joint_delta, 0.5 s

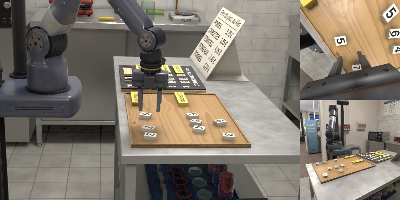R joints 32 36 98 1 46 -112, 408 -219 66, 1 0 -100, 98 -19 1, 46. Torso joints 534. Base. Camera 267 -1739 594, 9 95 -31, 100 -8 4

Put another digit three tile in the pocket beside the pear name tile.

R619588351497560403500 B500500500
